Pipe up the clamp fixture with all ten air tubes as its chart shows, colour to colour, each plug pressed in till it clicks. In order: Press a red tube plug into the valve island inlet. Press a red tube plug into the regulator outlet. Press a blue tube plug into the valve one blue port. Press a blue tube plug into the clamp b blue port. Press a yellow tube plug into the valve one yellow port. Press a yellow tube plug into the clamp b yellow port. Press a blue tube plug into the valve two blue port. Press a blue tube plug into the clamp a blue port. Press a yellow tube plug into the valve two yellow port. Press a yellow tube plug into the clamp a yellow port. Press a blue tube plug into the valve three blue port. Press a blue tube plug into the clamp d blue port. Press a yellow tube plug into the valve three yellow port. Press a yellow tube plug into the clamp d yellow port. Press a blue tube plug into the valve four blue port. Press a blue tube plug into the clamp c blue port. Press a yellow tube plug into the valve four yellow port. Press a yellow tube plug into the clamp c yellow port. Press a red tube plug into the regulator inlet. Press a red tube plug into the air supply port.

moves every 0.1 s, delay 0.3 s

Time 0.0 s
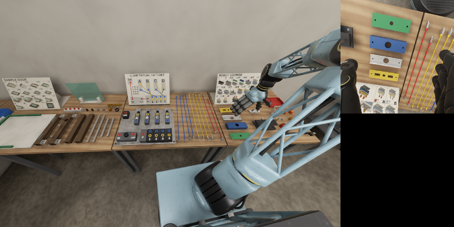C550 R634649388501600499401500483152t500408676i530590678m500590678r470590678e592516302 E490550

hold
Ri500503499r500503499
Ri500513494r500513494
Ri500520490r500520490
Ri500528483r500528483
Ri500522485r500522485
Ri500512491r500512491
Ri500506495r500506495
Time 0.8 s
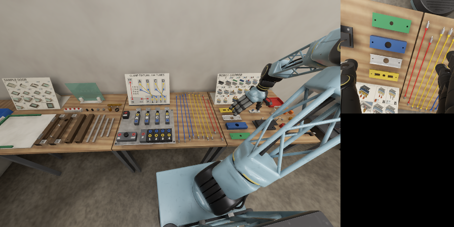C550 R634649388501600500401500483152t500408676i530606671m500590678r470606671e592516302 E490550

Ri500503497r500503497
hold
R500499500t500504500m500497500
R500498500t500505500m500495500
hold
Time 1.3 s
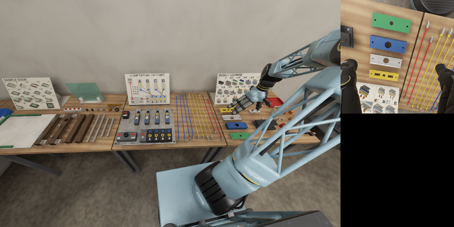C550 R634649388501600500401500483152t500407676i530622659m500590678r470622659e592516302 E490550

Rt500504500m500496500
Rt500504500m500496500
Rm500496500
Rt500503499m500496499
Rt500503499m500496499
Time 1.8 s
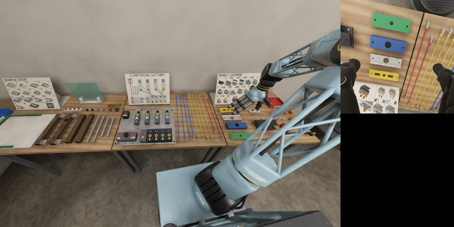C550 R634649388501600500401500483145t500414676i530621660m500583679r470621660e592516301 E490550

Rt500503500m500496500
Rt500503500m500495500
Rt500504500m500495500 B500500499
Rm500495500 B499500495
Rt500503500m500495500 B498500489
Rt500503500m500495500 B497500482
Rt500503500m500495500 B497500474
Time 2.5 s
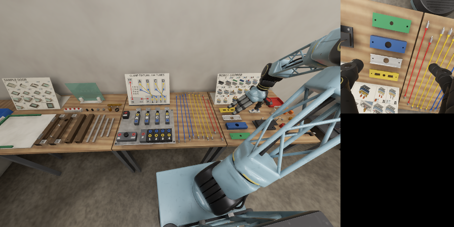C550 R634649388501600500401500483131t500420676i530621660m500574678r470621660e592516301 E490550

Rt500504500m500495500 B496500467
R501500499t500504500m500495500 B494500460
Rt500504500m500495500 B493500454
Rt500504500m500494500 B493500448
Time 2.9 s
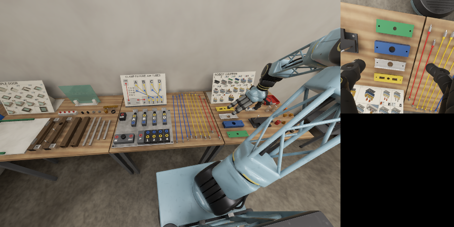C550 R634649388501600499401501483121t500424676i530621660m500569678r470621660e592516301 E490550

Rt500504499m500494500 B492500442
R500500500t500504500m500494500 B491501437
Rt500504500m500494500 B490501433
Rt500504500m500495500 B489501429
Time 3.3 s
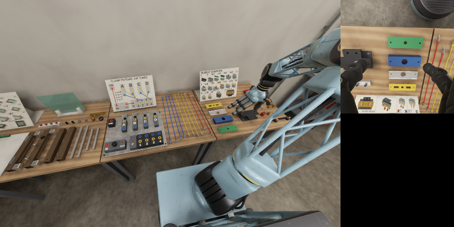C550 R634649387501600499401501483111t500428676i530621660m500563678r470621660e592516301 E490550

R500500500t500505500m500495500 B489501426
Rt500505500m500495500 B489501423
Rt500505500m500495500 B489501421
Rt500505500m500495500 B488501419
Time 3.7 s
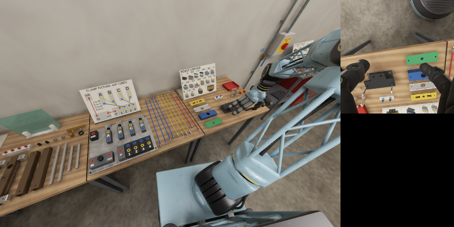C550 R634649387501600499401500483100t500433676i530621660m500556678r470621660e592516301 E490550

Rt500505500m500495500 B488501418
Rt500505500m500495500 B488501418
Rt500505500m500495500 B488501419
Rt500505500m500495500 B489501420
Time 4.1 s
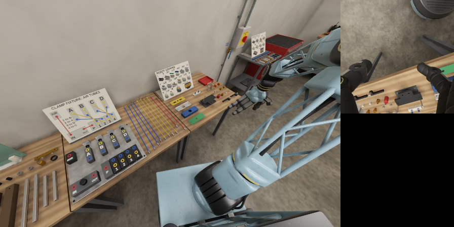C550 R634649387500600499401500483089t500438676i530621660m500550678r470621660e592516301 E490550

Rt500504500m500495500 B489501421
Rt500505500m500495500 B489501424
Rt500505500m500495500 B489501427
Rt500505500m500495500 B490501431
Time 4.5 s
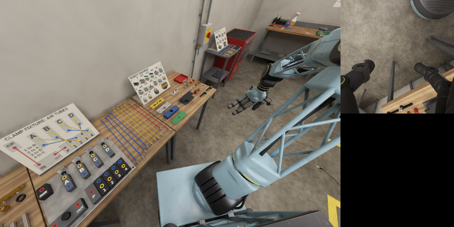C550 R634649387500600499401500483078t500443676i530621660m500544678r470621660e592516301 E490550

Rt500505500m500495500 B491501435
Rt500505500m500495500 B492501440
Rt500505500m500495500 B492501445
Rt500505500m500495500 B493501450
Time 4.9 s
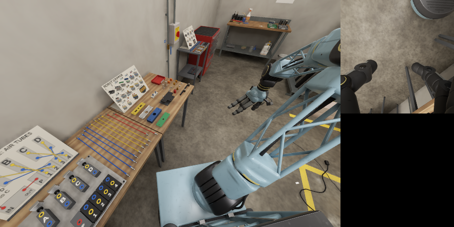C550 R634649387500600500401500483068t500448676i530621660m500539678r470621660e592516301 E490550

R499499500t500505500m500495500 B494501457
Rt500505500m500495500 B495501463
R499500501t500505500m500495500 B495501470
Rt500505500m500495500 B496500477
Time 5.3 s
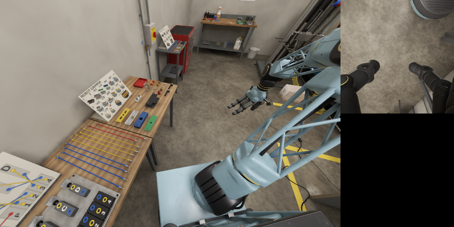C550 R634649387500600500401500483057t500453676i530621660m500533678r470621660e592516301 E490550

Rt500505500m500495500 B498500485
R498500501t500505500m500495500 B499500491
Rt500505500m500495500 B497500496
Rt500505500m500495500 B490500499
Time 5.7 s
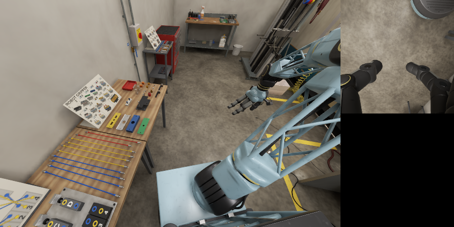C550 R634649388500600500401500483046t500458676i530621660m500527678r470621660e592516302 E490550

Rt500505500m500495500 B479500501
Rt500505500m500495500 B467500502
Rt500505500m500495500 B456500503
R500499499t500505500m500495500 B447500503
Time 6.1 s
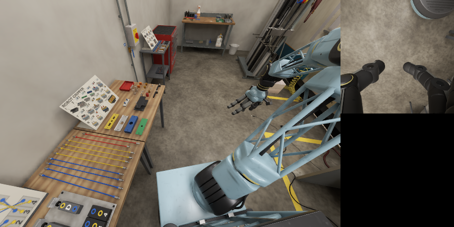C550 R634649387501600499401500483035t500464676i530621660m500521678r470621660e592516301 E490550

Rt500505500m500495500 B441500503
Rt500505500m500495500 B436500502
Rt500505500m500495500 B433500501
Rt500505500m500495500 B432500501
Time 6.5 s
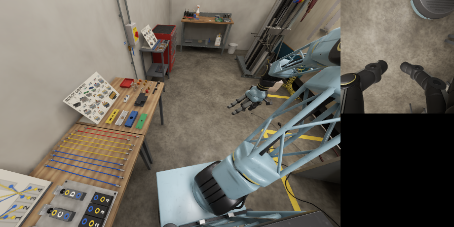C550 R634649388501600499401500483023t500469676i530621660m500516678r470621660e592516301 E490550

Rt500505500m500495500 B433500501
Rt500505500 B437500501
Rt500505500 B443500500
Rt500505500 B451500500
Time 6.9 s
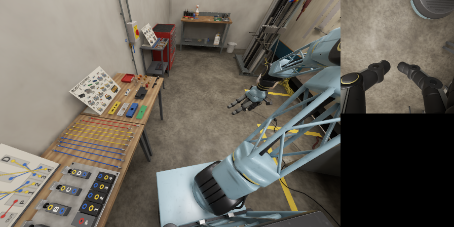C550 R634649388501600499401500483012t500475676i530621660m500510678r470621660e591516302 E490550

Rt500505500 B461500500
Rt500505500 B472500500
Rt500505500 B483500500
Rt500505500 B493500501
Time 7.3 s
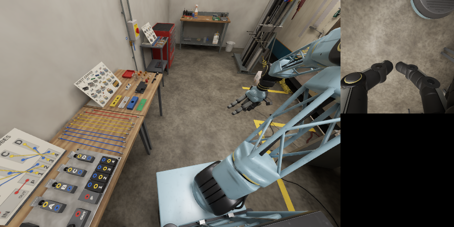C550 R634649388501600500401500483003t500480676i530621660m500507678r470621660e591516302 E490550

Rt500505500 B499500505
Rt500506500 B501500513
Rt500505498i500503497m500493497r500503497 B501500522
Rt500503498i500499501m500494497r500499501 B501500531
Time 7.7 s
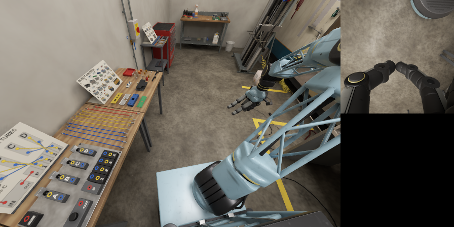C550 R634649388501600500401500483000t500485676i530621660m500507678r470621660e591516302 E490550

R499500501t500503498i500498502m500494498r500498502 B500500540
Ri500498502m500495498r500498502 B500500548
Ri500498502r500498502 B500500556
R499499500 B500500562
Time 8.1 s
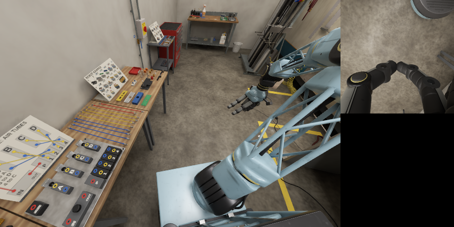C550 R634649388500600500401500483000t500488676i530620661m500507678r470620661e592516302 E490550

Rt500503499 B500500567
R499500500m500496498 B500500572
B500500576
Ri500499500r500499500 B500500578
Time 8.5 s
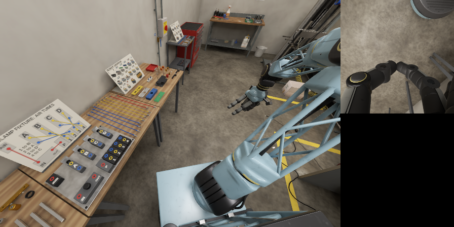C550 R633649388500600500401500483000t500487676i530617664m500507678r470617664e591516301 E490550

Rt500502498 B500500579
Ri500498501r500498501 B500500580
Ri500495503r500495503 B500500580
B500500578
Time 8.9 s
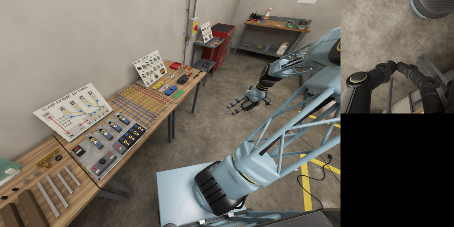C550 R633649388501600499401500483000t500487676i530616664m500507678r470616664e591516302 E490550

Ri500496503r500496503 B499500575
B499500571
B500500567
B500500561
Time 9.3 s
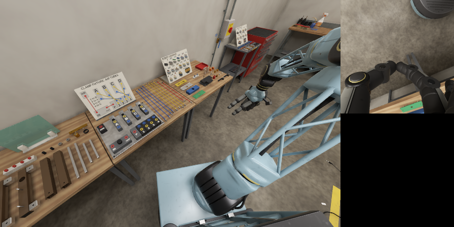C550 R633649388501600499401500483000t500487675i530612666m500507678r470612666e592516302 E490550

B500500555
B500500548
Rt500502499m500497498 B500500540
R501500500 B500500532
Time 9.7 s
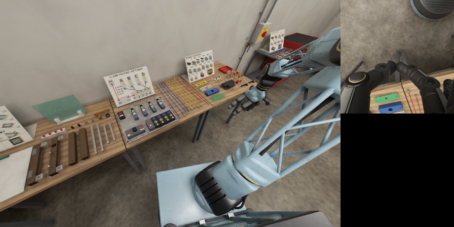C550 R633649388501600499401501483000t500487675i530610668m500507678r470610668e592516301 E490550

Rm500497499 B500500523
R501500499 B500500514
R501500499m500497499
hold
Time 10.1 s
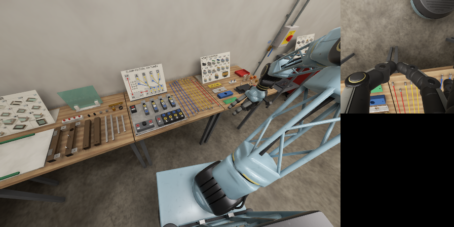C550 R633649388501600499401501483000t500487675i530610668m500507677r470610668e592516302 E490550

hold
hold
E498500
E486498
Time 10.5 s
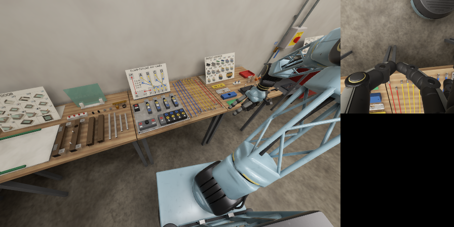C550 R634649388501600499401501483000t500487675i530610668m500507678r470610668e592516302 E490550

E472497
E467496
hold
hold
hold
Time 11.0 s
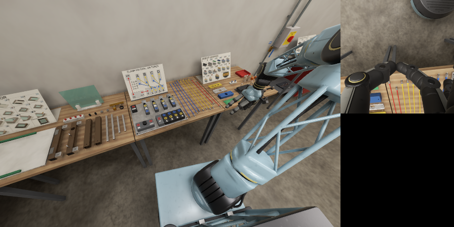C549 R627649393501600500402500479000t500487675i530610668m500507678r470610668e588516305 E488549

hold
hold
hold
hold
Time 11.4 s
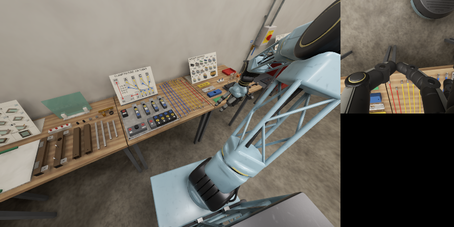C549 R613649403501600500404500471000t500487675i530610668m500507678r470610668e582516313 E483549

R499499500
R499494500e500494500
R500487500e500487500
R500480500e500481500
R500475500e498478499
R500473500e498477498
R500476500e499478499
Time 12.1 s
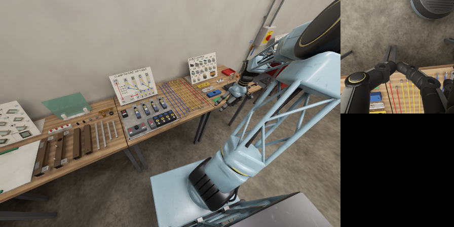C549 R613649404501600500404501471000t500487675i530610668m500507678r470610668e582516312 E483549

R500480500e501479500
R500480500m500498499e501479500
R500479500e500479500
R500479500e500479500
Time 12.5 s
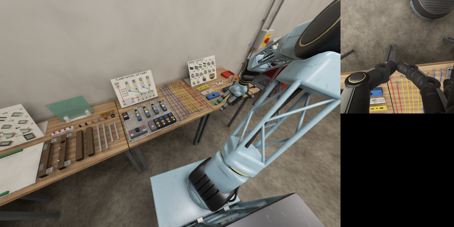C549 R613647404501600500404501471000t500487675i530610668m500507678r470610668e581516312 E483549

R500479500e500479500
R500480500m500497499e500479500
R500482499e501480501
R499487500e503482503
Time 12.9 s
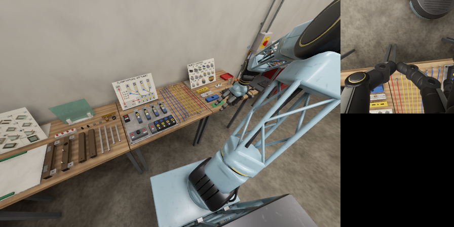C549 R613647404501600500404501471000t500487675i530610668m500507678r470610668e581516312 E483549

R500494500
hold
hold
hold
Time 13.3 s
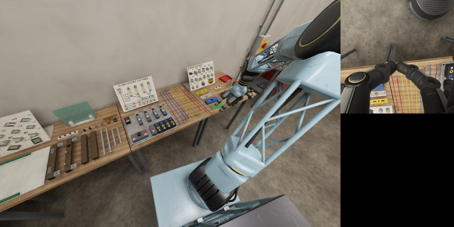C549 R613649404501600500404500471000t500487675i530610668m500507678r470610668e582516313 E483549

hold
R499502503
R498506507500499500500
R496514515500499501500
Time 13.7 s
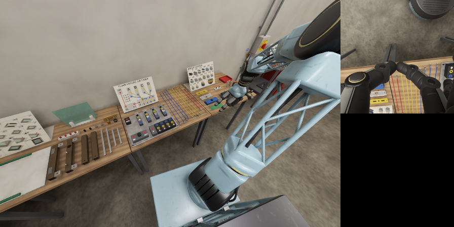C549 R613649403501600500404500471000t500487675i530610668m500507678r470610668e582516313 E483549

R495521522500498502500
R493530530499497502500
R490536537499497502500
R488541542500497502500
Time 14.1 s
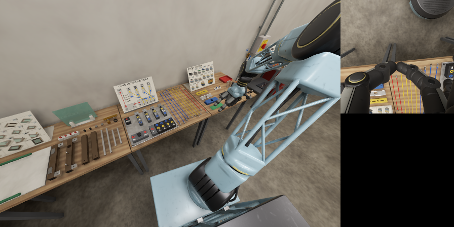C549 R612652407500600500405500470000t500487675i530610668m500507678r470610668e584518316 E483549

R489543544500497502500
R489544545500496502500
R489545546500496503500
R490545546500496503500
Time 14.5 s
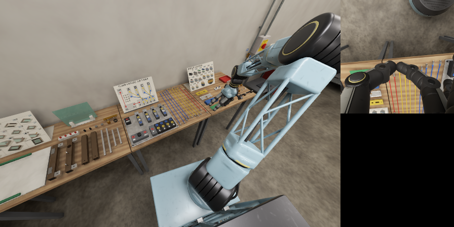C549 R608667421497600498406496466000t500487675i530610668m500507678r470610668e592530331 E483549

R491544546500496503500
R491542545500495502500
R492542545500495502500
R492541544500496502500
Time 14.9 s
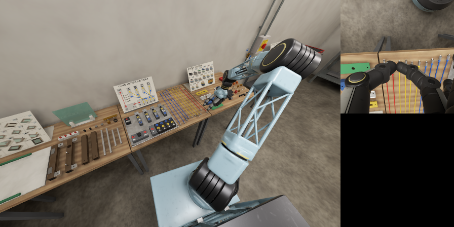C549 R604685441492600496408491461000t500487675i530610668m500507678r470610668e599549351 E483549

R492541542500496502500
R490538538500497502500
R489534534500498501500
R490527527501499500500
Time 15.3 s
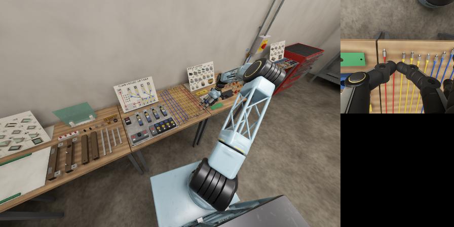C549 R600703460489599493412487455000t500487675i530610668m500507678r470610668e600571368 E483549

R492521520501499500500
R494513512
R496508508
R498504504
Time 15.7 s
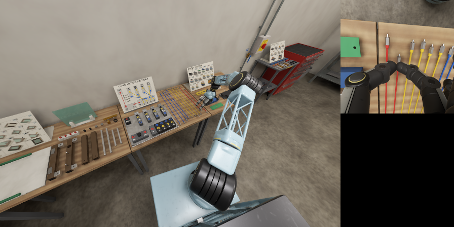C549 R596718474486599491414484452000t500487675i530610668m500507678r470610668e596592380 E483549

hold
hold
R500499500
hold
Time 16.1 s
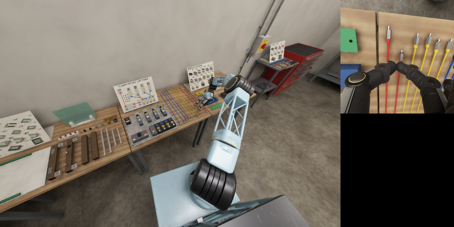C549 R594722478486599492414484452000t500487675i530610668m500507678r470610668e594598383 E483549

hold
R499503503
R498507507
R496513513
R495518517500501500500
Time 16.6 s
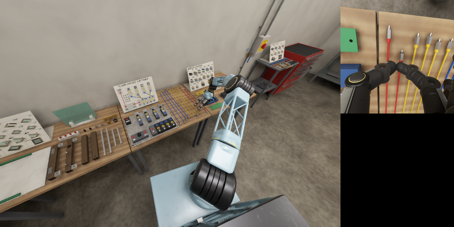C549 R594722478487599492414484452000t500487675i530610668m500507678r470610668e594598383 E483549

R494520519
R494521520
R495520519
R495520517501501500500
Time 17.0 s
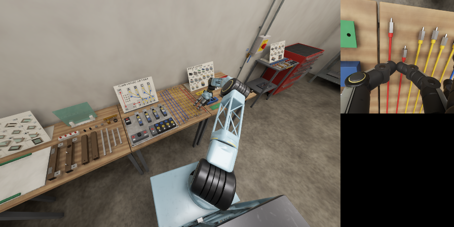C549 R593727483486599492414484452000t500487675i530610668m500507678r470610668e591606386 E483549

R496517511
R498514505
R501508500t500502500m500495499
R502509495t500509497i500501499m500482492r500501499
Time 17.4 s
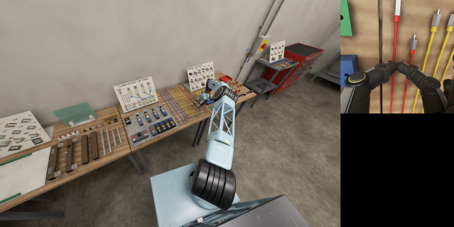C549 R591735491486599492413484453000t500487675i530610668m500507678r470610668e584623391 E483549

R506508486t500517493i500498501m500469483r500498501
R511508476499500500500t500521490i500494504m500463477r500494504
R517507468i500492505r500492505
R520507464i500492505m500462477r500492505
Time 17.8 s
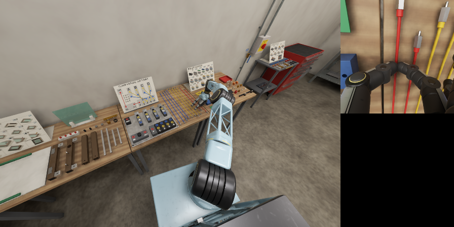C549 R591738493486599493413485453000t500490674i530610668m500507678r470610668e583626392 E483549

R522507461i500493504r500493504
R521507461i500494503r500494503
R520507461
R519507463i500497501r500497501
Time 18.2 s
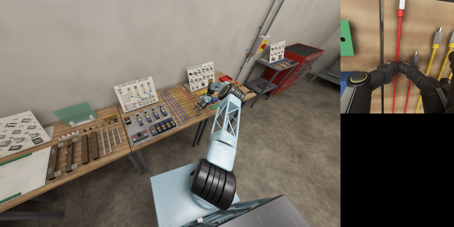C549 R597738482487599493413485453000t500492673i530603672m500508678r470603672e593613387 E483549

R515507470i500497501r500497501e520489485
R511507479i500497501r500497501
R506507488
R502507493
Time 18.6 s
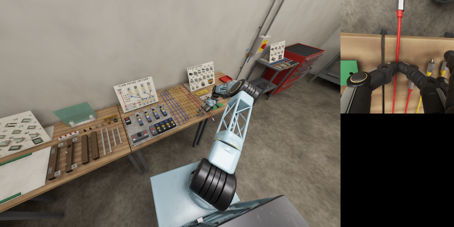C549 R604738468487599494413485453000t500492673i530597675m500508678r470597675e602602380 E483549

hold
hold
R500507496
hold
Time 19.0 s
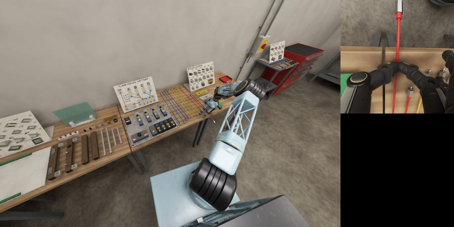C549 R607738463486599493413485453000t500492673i530595676m500508678r470595676e606600377 E483549

R500505496
R500502496
R500495496t500517492i500503499m500465480r500503499
R500486497500502500500t500508497i500514493m500481490r500514493
R501479498500507500500t500498501i500517491m500499498r500517491
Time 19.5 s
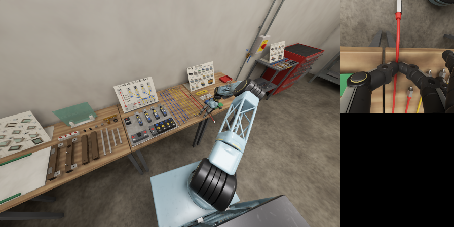C549 R607738463486599493413485453000t500492673i530595676m500508678r470595676e606600377 E483549

R502479498500514500500t500492502i500520487m500508500r500520487
R502485496499523500500t500495502i500516489m500504500r500516489
R503490495499531500500t500493501i500513489m500506500r500513489
R502494494500536500500t500497501m500502500
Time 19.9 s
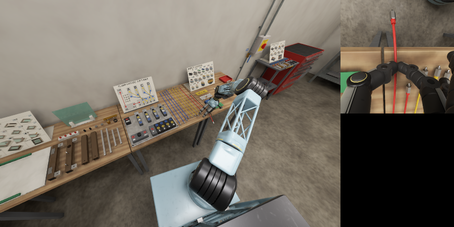C549 R607733462486599493411485457000t500490674i530606671m500508679r470606671e605595375 E483549

R503495493500539500500t500496500m500504500
R503495493500540501500t500498500m500502500
R503495494500540501500t500497500m500503500
R503496494500539500500
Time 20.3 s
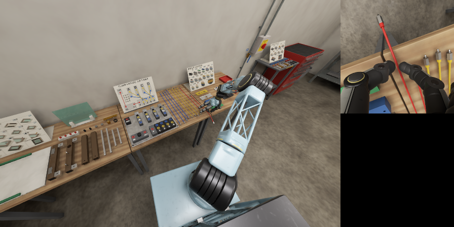C549 R608728460485599499401485497007t500484676i530622658m500514678r470622658e604586373 E483549

R502496494500539500500t500498500i500500501m500502500r500500501
R502495494500539500500t500498500m500502500
R502495494500539500500i500500501r500500501
R502496494499540500500t500498500m500502500
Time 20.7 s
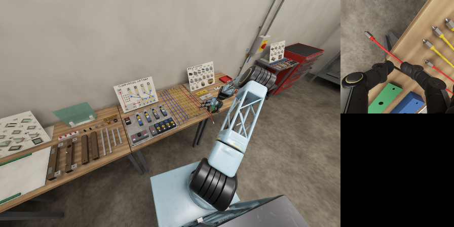C549 R609727458487599508416484553013t500481676i530624657m500517678r470624657e600578372 E483549

R501496494499540500500
R501496494499539500500t500498500i500501499m500502500r500501499
R502495494500539499500i500502498r500502498
R502496495500539499500t500498500m500502500
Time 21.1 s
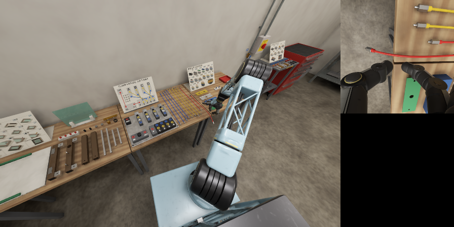C549 R610725455493599514460484590016t500479676i530624658m500519678r470624658e591570373 E483549

R501496495499539500500
R501497494500539500500t500498500m500502500
R501499494500539498500
R500504492501539496500
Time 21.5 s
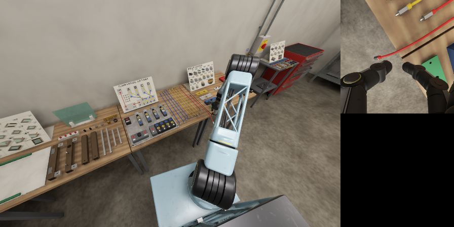C549 R611723453502599516517484597020t500477676i530623659m500521678r470623659e577565377 E483549

R498511489503538494500
R498517486503536492500
R498521485502532490500
R497524487502528489500
